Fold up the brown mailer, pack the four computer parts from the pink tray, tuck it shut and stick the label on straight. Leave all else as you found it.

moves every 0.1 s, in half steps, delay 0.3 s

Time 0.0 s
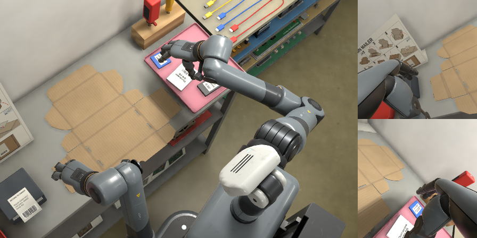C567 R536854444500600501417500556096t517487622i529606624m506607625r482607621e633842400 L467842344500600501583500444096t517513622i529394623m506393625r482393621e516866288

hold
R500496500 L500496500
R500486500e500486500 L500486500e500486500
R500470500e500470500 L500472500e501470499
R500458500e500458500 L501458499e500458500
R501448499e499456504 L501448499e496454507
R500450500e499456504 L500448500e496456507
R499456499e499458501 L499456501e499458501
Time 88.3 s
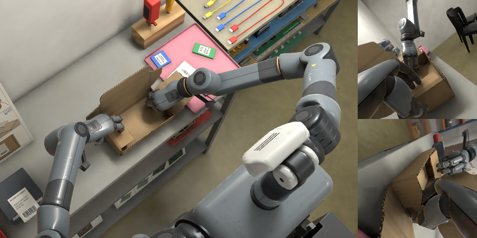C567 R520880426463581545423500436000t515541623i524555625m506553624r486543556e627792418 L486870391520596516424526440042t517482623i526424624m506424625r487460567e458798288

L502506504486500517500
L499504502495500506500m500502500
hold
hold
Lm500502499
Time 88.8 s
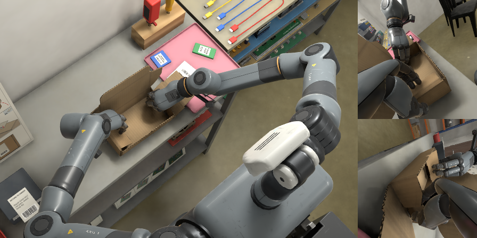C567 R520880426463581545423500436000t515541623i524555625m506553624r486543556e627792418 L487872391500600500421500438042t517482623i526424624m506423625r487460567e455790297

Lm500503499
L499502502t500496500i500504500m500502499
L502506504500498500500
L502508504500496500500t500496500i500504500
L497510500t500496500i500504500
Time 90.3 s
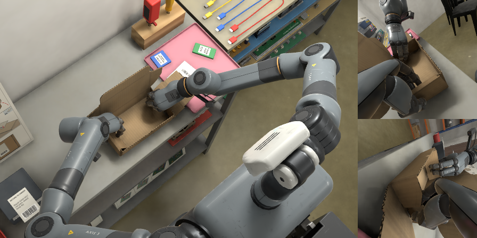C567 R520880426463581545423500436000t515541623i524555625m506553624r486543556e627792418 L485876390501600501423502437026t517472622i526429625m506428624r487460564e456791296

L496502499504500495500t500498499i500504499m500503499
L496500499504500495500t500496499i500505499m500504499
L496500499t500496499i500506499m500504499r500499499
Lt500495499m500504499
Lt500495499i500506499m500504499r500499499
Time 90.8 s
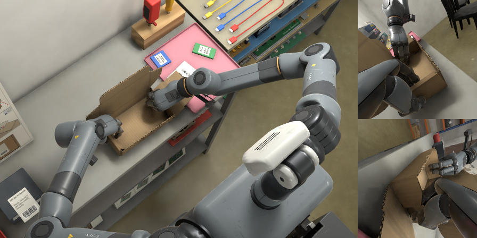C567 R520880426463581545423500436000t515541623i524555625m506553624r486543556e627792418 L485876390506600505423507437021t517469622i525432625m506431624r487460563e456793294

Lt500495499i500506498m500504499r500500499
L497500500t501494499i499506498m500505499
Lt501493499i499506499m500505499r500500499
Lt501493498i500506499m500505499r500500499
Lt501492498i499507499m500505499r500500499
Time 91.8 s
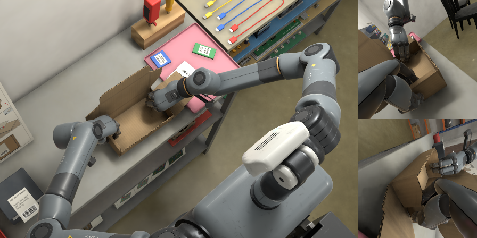C567 R519880426463581545423500436000t515541623i524555625m506553624r486543556e627792418 L484876389506600506423508437005t517461621i525440624m506439623r487459561e456793293

Lt502485494i499510497m500508497r500500499
Lt502483493i499511497m500509497r500500499
Lt502482492i499511496
Lt503481492i499512496m500510496r500500499
L502498501t503479491m500511496r500500499
hold
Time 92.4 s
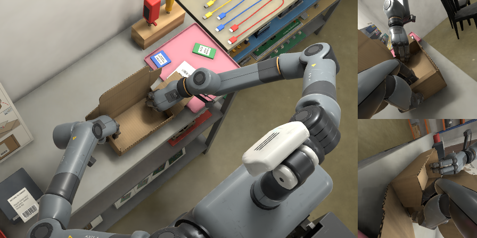C567 R519880426463581545423500436000t515541623i524555625m506553624r486543556e627792418 L484876389506600506423508437004t517460622i525440624m506440624r487458559e456793293

Lt503477489i499513495m500511495r500499499
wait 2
Rt504526488m500486492 Lt503479491i499512496m500510495r500500499
L500502503t503484494i499510497m500508497
L500510503496500502500t502487495i499508497m500506497
L500518503495500506500t502489496i500506498m500505498
L502526501492500509500t501490497i500505498m500504498
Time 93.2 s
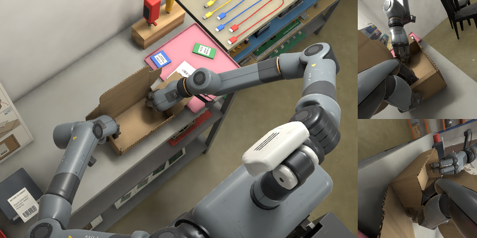C567 R519880426463581545423500436000t515541623i524555625m506553624r486543556e627792418 L484876389506600506423508437003t517460622i525441624m506440624r486457557e456793293

L502532501492500509500t501492498i500504499m500503499
L500526500493500505500t501493498i500505499
hold
Lt501492498i500504499
L497522497
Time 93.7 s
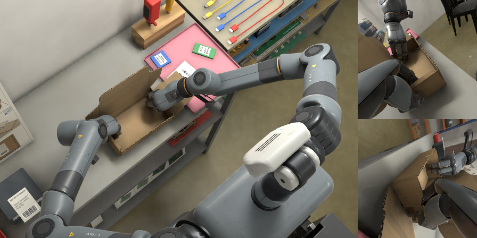C567 R520880426463581545423500436000t514541623i524555625m506553624r486543556e627793418 L485878390501600502422502437005t517463623i525442624m506441623r486457555e456793296

Lt501494498i500502499m500501500r500500501
L497522497t500498499i500501500
Lt500500499i500499500m500499500
Lt500501500i500498500m500498500r500500501
Lt500501500i500497500m500497500r500500501
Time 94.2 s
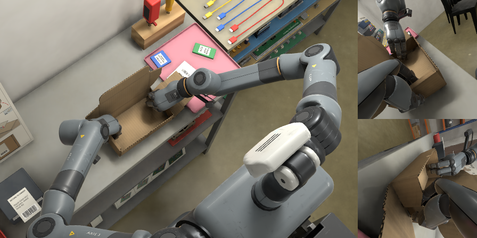C567 R520880426463581545423500436000t514541623i524555625m506553624r486543556e627793418 L485878390499600502422501437006t517464623i524442624m506441623r486457555e456792296

Lt500501500i500497500m500497500
Lt500501500i500497500
Lt500501500m500499500
L495520493m500501500
Lm500501500
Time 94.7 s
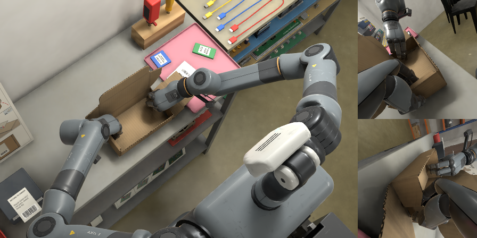C567 R520880426463581545423500436000t514541623i524555625m506553624r486543556e627793418 L485878390499600502422501437012t517467623i525440624m506439623r486457554e456793297

R499508502 Lr500499502
Lr500499503
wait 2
L495508493t500504500i500496500m500496500r500500505
Rt506527488i499486494 L494494495i500495500m500495501r500501511
L497482497t500504500r500501509
R502508501 L499474502r500500510
L500482503m500499500r500501505
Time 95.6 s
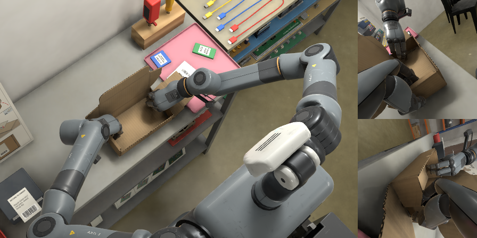C567 R520880426463581545423500436000t514541623i524555625m506553624r486543556e627792418 L485878390499600502422501437015t517469623i525437624m506438623r486457555e456792296

Lt500501500m500499500r500502502
hold
hold
hold
hold
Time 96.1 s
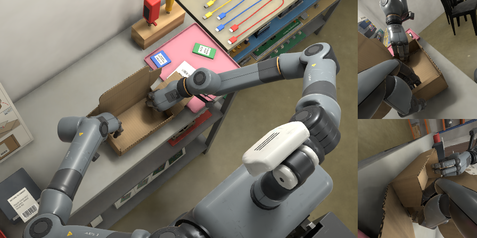C567 R519880426463581545423500436000t514541623i524555625m506553624r486543556e627792418 L485874390500600500422500437023t516473623i525433624m506433624r487459568e455790295

hold
L498502499
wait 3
L504464498e488476492
L514434491e480458480
L533448465
L553484440
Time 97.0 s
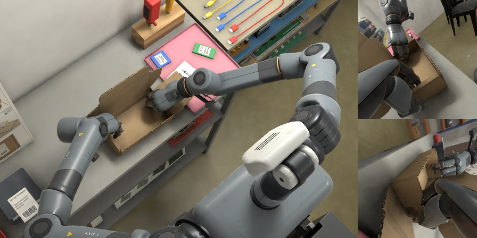C567 R519880426463581545423500436000t514541623i524555625m506553624r486543556e627792418 L484874389500600500422500437024t516473623i525433624m506433624r487460567e455790295

L559502429
L555512434
L536542459
L512566486
L493552508
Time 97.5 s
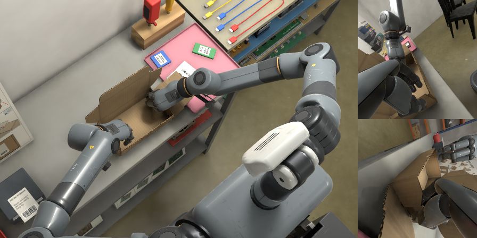C567 R520880426463581545423500436000t514541623i524555625m506553624r486543556e627792418 L493865380500600500423500437024t516473623i525433624m506433624r487460567e451784285

L485524517
L488506516
hold
hold
hold
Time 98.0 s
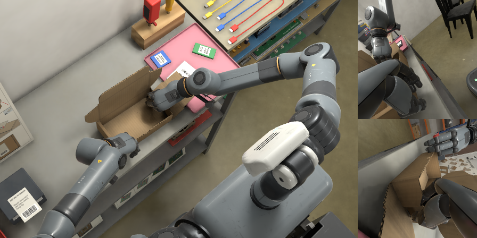C567 R519880426463581545423500436000t514541623i524555625m506553624r486543556e627792418 L498875374500600500422500437024t516473623i525433624m506433624r487460567e453789284

L491512498500506500500m500499501
L485524492500510500500
L488526495500508500500
L493528496e502504510
Le502504507
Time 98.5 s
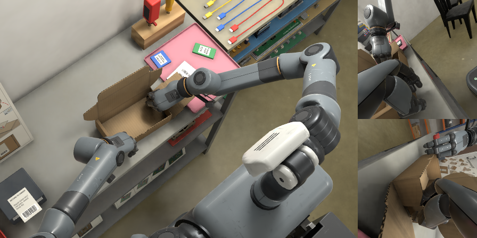C567 R520880426463581545423500436000t514541623i524555625m506553624r486543556e627792418 L496877375500600500421500439024t516473623i525433624m506433625r487460567e453789285

L490522494m500501499r500500503
Lr500501505
hold
Lr500501506
R497508500 Lr500501507
L491516492
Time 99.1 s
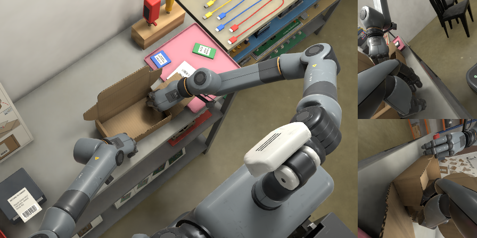C567 R520880426463581545423500436000t514541623i524555625m506553624r486543556e627793418 L496878375499600503419501442024t516473623i525433624m506433624r487459563e454789286

L491496492r500500507
L492472493r500500507
R499508502 L494444500
R500508503 L491428513r500500499
L474448539r500500496
L456480562
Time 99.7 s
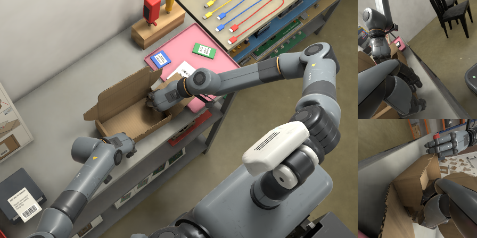C567 R519880426463581545423500436000t515541623i524555625m506553624r486543556e627792418 L495875374499600501419500441024t516473623i525433624m506433624r487460570e453788284

L447500573
L448516569e512514559
L465546543e516524549
L483568517
L493554502
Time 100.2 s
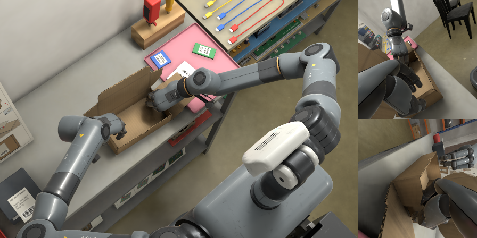C567 R519880426463581545423500436000t515541623i524555625m506553624r486543556e627792418 L486865387500600500419500441024t516473623i525433624m506433624r487460567e452785291

hold
hold
hold
Lt500498500i500502500m500502500
Lt500496500i500504500m500504500
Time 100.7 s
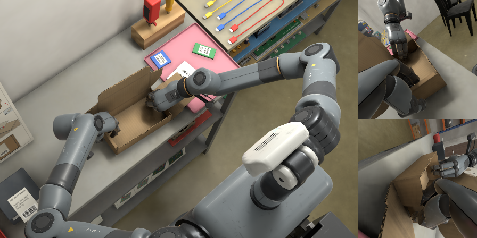C567 R520880426463581545423500436000t515541623i524555625m506553624r486543556e627792418 L482876391500600500419500441024t516473623i525433624m506433624r487460567e456791298

hold
Lt500497500i500504500m500504500
Lt500497500i500504500m500504500
Lt500497500i500504500m500499500
Lt500497500i500499500m500499500
Lt500497500
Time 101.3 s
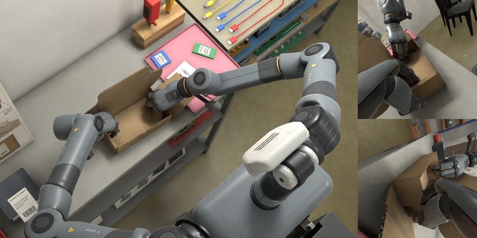C567 R520880426463581545423500436000t515541623i524555625m506553624r486543556e627792418 L482876391500600500419500441016t517470623i525437624m506437624r487460567e456791298

Lt500497500
Lt500497500
Lt500497500
Lt500497500
Lt500497500
Lt500497500
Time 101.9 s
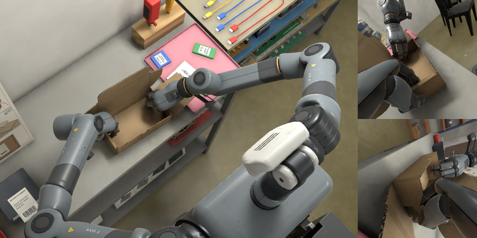C567 R519880426463581545423500436000t515541623i524555625m506553624r486543556e627792418 L482876391500600500419500441011t517464623i525437625m506436625r487460567e456791298

Lt500501500m500501500
Lt501497499i500502500m500503499r500500499
Lt501493497i500504499m500505498r500500497
hold
L500504500t501493498i500504499r500500497
L500512500r500500497
L500520500r500500497
